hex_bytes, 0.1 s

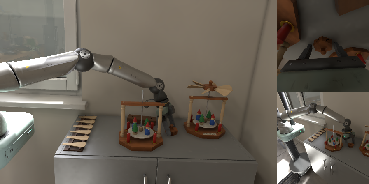R 184 472 977, 37 91 -16, 41 0 91, 73. Camera 492, 1 29 96, 100 -5 0

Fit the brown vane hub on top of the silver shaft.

800800800800800800559
